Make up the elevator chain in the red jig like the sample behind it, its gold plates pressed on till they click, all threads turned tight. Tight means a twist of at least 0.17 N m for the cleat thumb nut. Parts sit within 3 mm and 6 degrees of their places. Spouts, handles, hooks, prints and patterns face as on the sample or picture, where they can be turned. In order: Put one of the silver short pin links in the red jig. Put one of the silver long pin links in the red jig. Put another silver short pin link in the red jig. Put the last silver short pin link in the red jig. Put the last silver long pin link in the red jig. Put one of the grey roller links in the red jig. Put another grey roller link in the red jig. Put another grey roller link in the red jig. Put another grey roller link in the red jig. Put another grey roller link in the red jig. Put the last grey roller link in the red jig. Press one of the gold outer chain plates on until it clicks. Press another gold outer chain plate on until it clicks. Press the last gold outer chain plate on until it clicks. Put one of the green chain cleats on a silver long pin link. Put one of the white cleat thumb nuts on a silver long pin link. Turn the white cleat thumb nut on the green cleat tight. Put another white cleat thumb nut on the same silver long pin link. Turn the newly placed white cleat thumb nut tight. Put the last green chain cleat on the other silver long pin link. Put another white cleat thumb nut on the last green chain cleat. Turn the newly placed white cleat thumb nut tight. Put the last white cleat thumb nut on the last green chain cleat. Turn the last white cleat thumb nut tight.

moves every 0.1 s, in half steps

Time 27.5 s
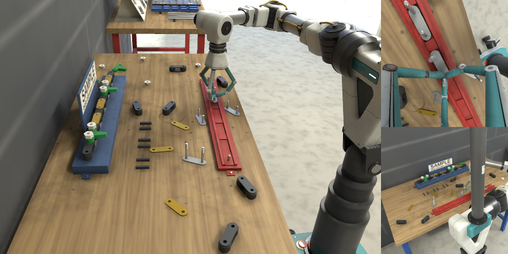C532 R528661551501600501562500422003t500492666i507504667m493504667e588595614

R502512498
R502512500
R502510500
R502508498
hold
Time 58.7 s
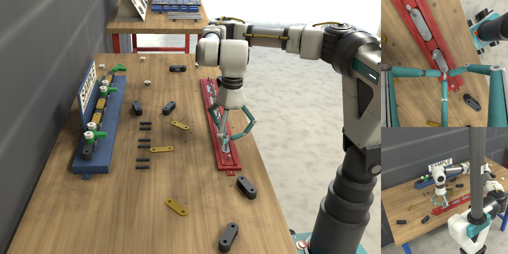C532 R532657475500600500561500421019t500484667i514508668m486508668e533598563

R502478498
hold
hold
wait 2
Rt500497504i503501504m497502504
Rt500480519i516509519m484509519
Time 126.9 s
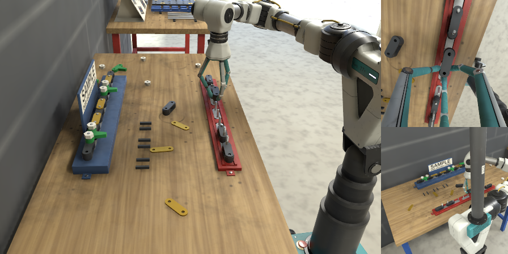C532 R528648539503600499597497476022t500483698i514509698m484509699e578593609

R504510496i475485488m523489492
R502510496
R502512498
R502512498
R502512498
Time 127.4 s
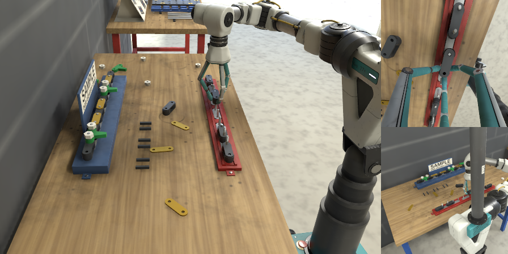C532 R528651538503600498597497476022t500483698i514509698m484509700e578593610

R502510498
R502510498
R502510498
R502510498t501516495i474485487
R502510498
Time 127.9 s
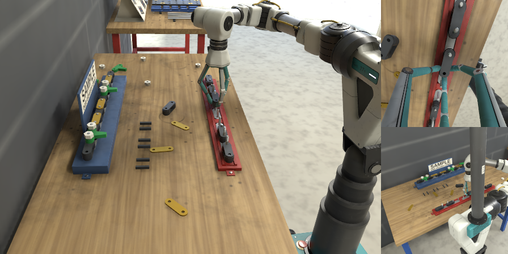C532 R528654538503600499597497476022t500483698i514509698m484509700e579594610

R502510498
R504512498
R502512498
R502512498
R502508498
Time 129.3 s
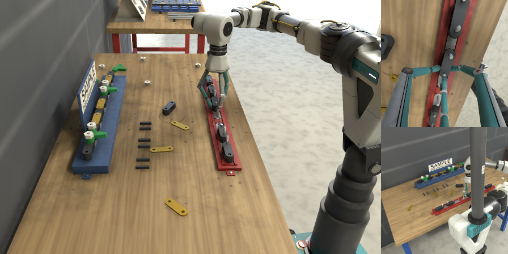C532 R528659539503600498597497476022t500483698i513509698m484509700e579595610

R502498498500500500500t500508498i487492495m512494497
Rt500501500i500500501m500500501
Rt500499500i501500500m499501500
Rt500498500i501500500m499501500
Rt500498500i501500499m499501499
Rt500498500i502501500m498501500
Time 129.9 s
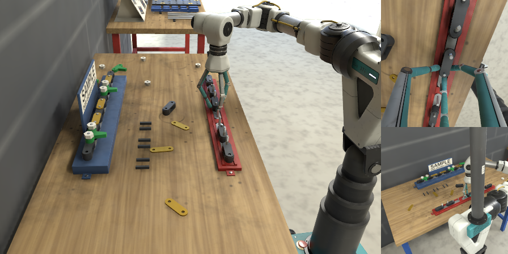C532 R528659539503600498597497476027t500480699i516511698m482510700e579595610

Rt500495500i506503500m495503499
hold
Rt500496501i504501501
Ri502500501
R502488498
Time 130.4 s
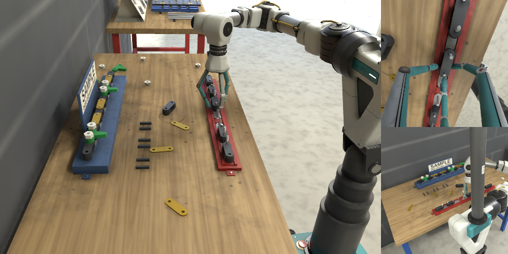C532 R528659539503600498597497476039t500474700i522513699m477513699e579595610

R500472498
R482456496500506500500
R452446495500514500500
R418452494500524502500e450490473
R390466494502532502500i499497499
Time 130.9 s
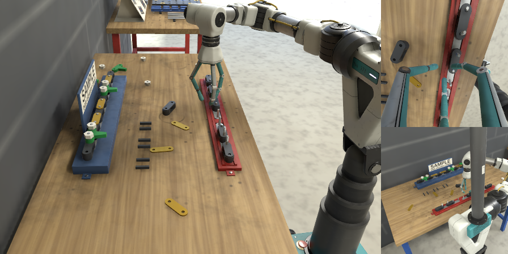C532 R519650538502600498594497467040t500474700i523513700m477513699e574594608

R374482492502538502500
R368492491504540502500
R368502493504542502500
R374510494504540504500
R394516494504534504500
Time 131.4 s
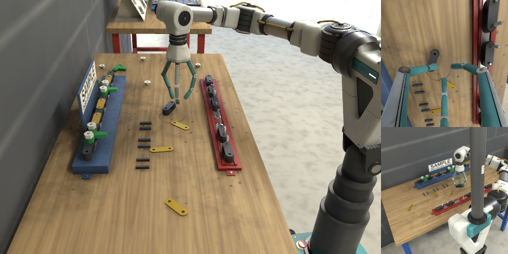C532 R492650537502600499581498441040t500474700i523513699m477513699e558594596

R422522495502524504500
R454524496502514502500
R478520498
R494514499
hold
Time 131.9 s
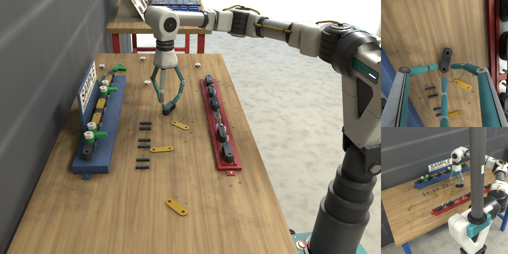C532 R483655537501600500576499435040t500474700i523513699m477513699e552595591

R502500498500500502500
hold
hold
hold
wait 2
R502510496
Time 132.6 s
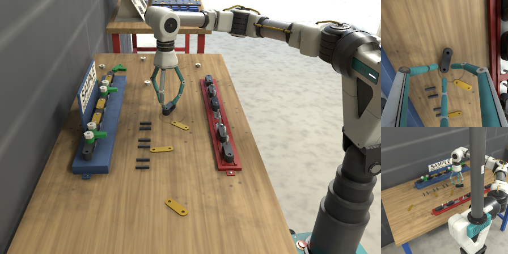C532 R483655537500600500576500435040t500474700i523513699m477513699e552596591

R501520494
R501530494
R501530494
R502526496
R502518496
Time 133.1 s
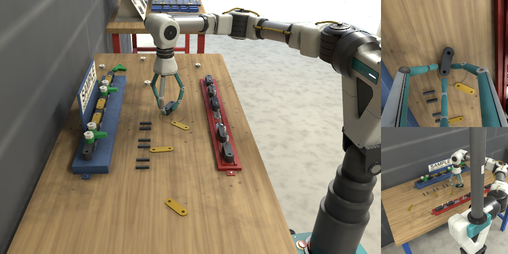C532 R483661536500600500576500435040t500474700i523513699m477513699e552598591

R502510498
hold
hold
hold
Rt500503500i498499500m502499500
Rt500505500i496498500m504498500
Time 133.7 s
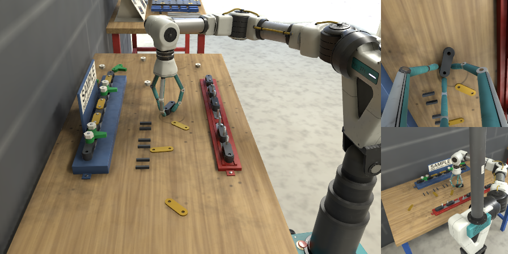C532 R483662536500600500576500435037t500476700i522513699m478512699e552598591

Rt500505500
Rt500505500i496498500m504498500
Rt500505500i496498500m504498500
Rt500505500i496498500m504498500
Rt500500499i496498500m504498500
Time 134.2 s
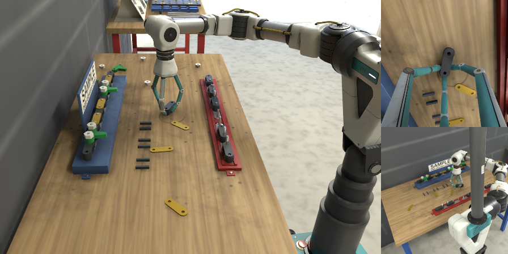C532 R483662536500600500576500435025t500482700i517510700m483510699e552598591

Rt500502499i499499500m501500500
Rt500510497i490494496m510494496
Rt500518495i481489493m518490493
R504494498t500521493i476486490m524486490
R506486497t500519493i476485490
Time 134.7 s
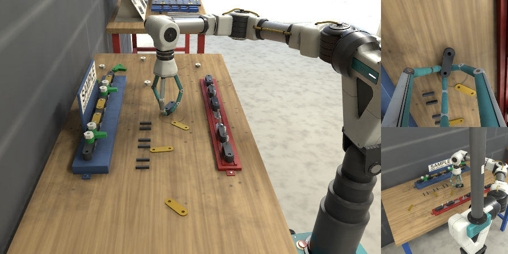C532 R483662536500600500576500435022t500484699i516510699m485510699e552598591

R511474495500498500500m523485490
R527464487500494500500i476485489
R549456475500488500500
R576452461500480500500e520482520
R597450453500472500500
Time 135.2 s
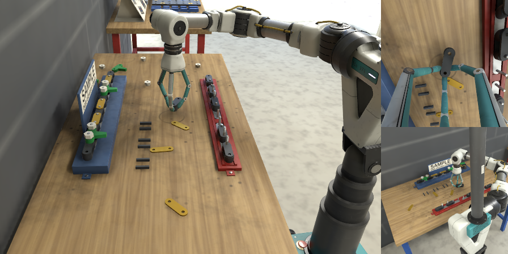C532 R491655532500600500581500441022t500484699i516510699m485509699e554596593

R614452447500468500500
R620454443500466500500
R622458441500466498500
R620460441502466498500
R616466443500468498500
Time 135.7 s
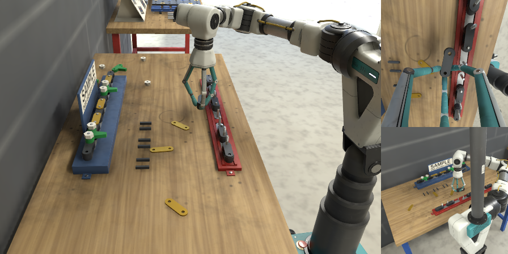C532 R515647520499600500593501462022t500484699i515510699m485509699e557593596

R605474448500470498500
R584490458500478498500
R561504470500486498500
R534514483
R517514492
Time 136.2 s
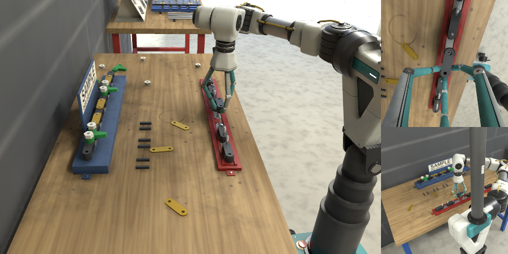C532 R530646513500600500597500474022t500484699i515510699m485509699e556594595

hold
hold
hold
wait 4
R502498498502500500500
R500500498506500503500
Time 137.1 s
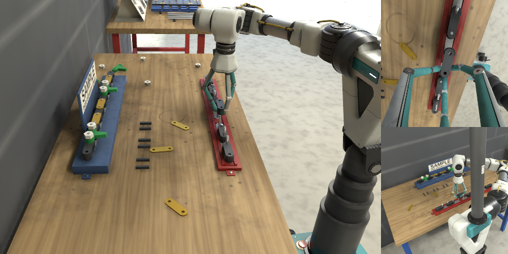C532 R530648513500600500597500474022t500484699i515510699m485509699e557594595

R500502496508500503500
R500504496
R502504496t500517494i476484489m524486490
R502504498
R502504498e507496509
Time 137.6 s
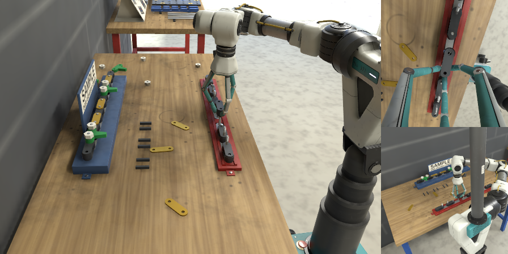C532 R530649513499600503597501474022t500484699i516510699m485509699e555594594

R502508498
R502508498
R502510498
R502510498
R502512498
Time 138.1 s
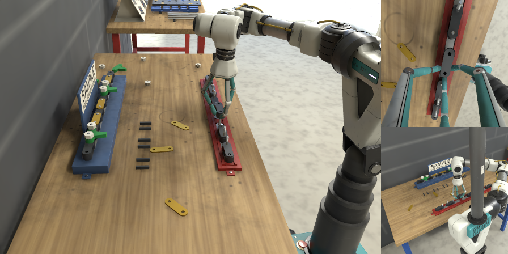C532 R530651513499600503597501474022t500484699i515510699m485509699e555594594

R502512498
R502512498
R502510498
R502512498
R504512498
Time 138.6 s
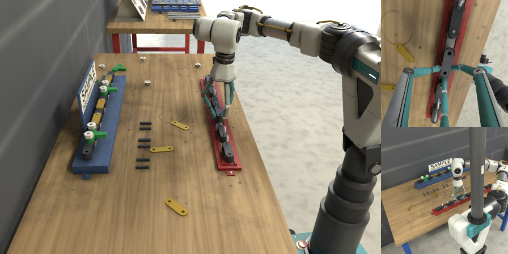C532 R529655513499600503597501474022t500484699i516510699m485509699e556595594

R504512498
R502510498
R502510498
R502510498
R502508498
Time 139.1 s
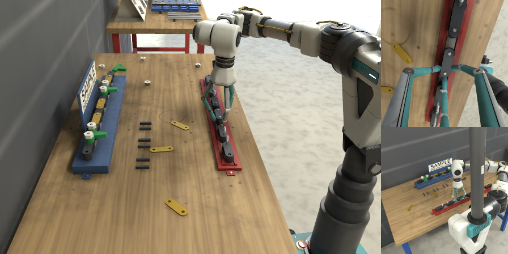C532 R529658513499600503597501474022t500484699i516510699m485509699e556597595

R502504498
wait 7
R502498498t500509497i487492495m512493495
Rt500501500i500500501m500500501
Rt500499500i501500500m499500500
Rt500499500i501501500m499501500
Rt500498499i501501499m499501499
Rt500498500i502501500m498501500
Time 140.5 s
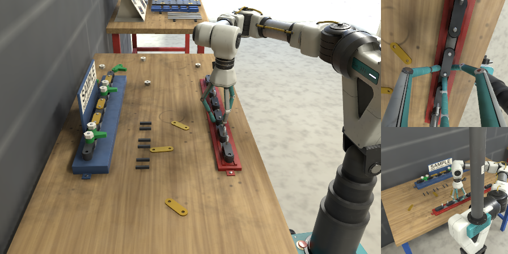C532 R529659513499600503597501474027t500481699i518511699m482511699e556597595

Rt500497500i502501500m498501500
Rt500497500
R502492498t500498500
R502478498
R502460498
R502440498496500500500t500499500
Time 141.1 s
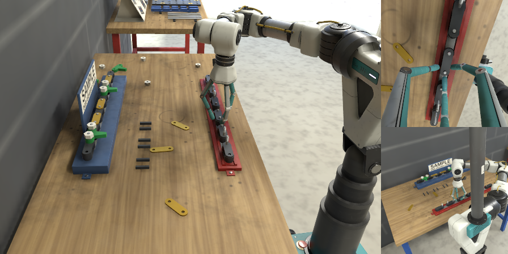C532 R529655513499600503597501474032t500478699i520513700m481512699e556596594

R502434498494500499500
R502436500i500499500
R502454500496500498500
R502472498m499500501
hold
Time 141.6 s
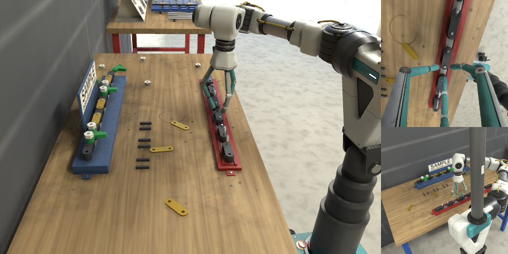C532 R529645513500600500597500474033t500477699i520512700m480512699e556593595

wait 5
R502500498
hold
hold
hold
Rt500499501i501500500m499500500
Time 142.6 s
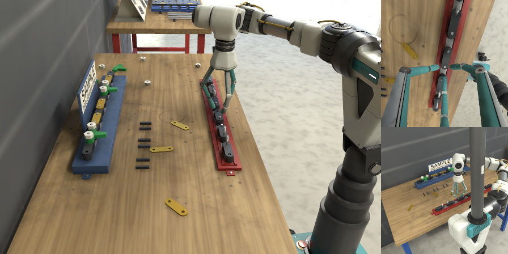C532 R529645513501600500597499474033t500477699i520512700m480512700e556593595

Rt500489504i509505503m491505503
Rt500466506i530517506m470517505
Rt500447502i549528502m451528502
Rt500447497i550529496m450529496
Rt500463494i533519494m467519494
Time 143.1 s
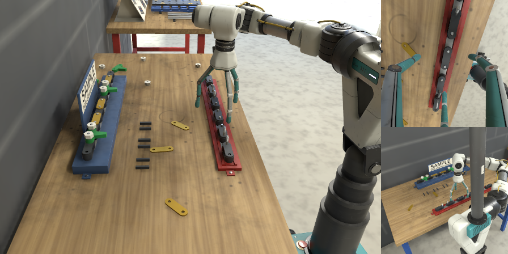C532 R529645513501600500597499474159t500415702i575543702m425543702e556593595

hold
hold
hold
R501484490500498500500t500504500i498499500m503499500
R496472480500494500500t500509500i493496500m508496500
R485472450500488500500t500513500i490494500m511494500
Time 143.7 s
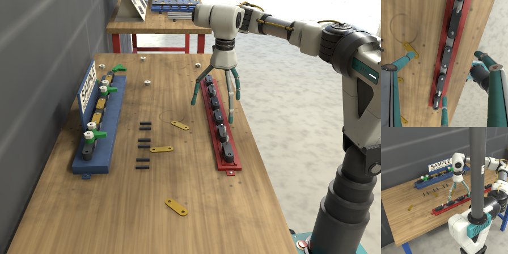C532 R529644512501600499597499475170t500409699i580546700m421546700e555593594

R473482421502480500500t500512500i490495500m510494500e438492436
R464498394502472500500t500512500i490495500m510494500e424494414
R459508378500464502500t500512500i490495500m510494500
R460516372500460502500t500512500i491494500m510494500
R460518372500460502500t500512500i491494500m510494500
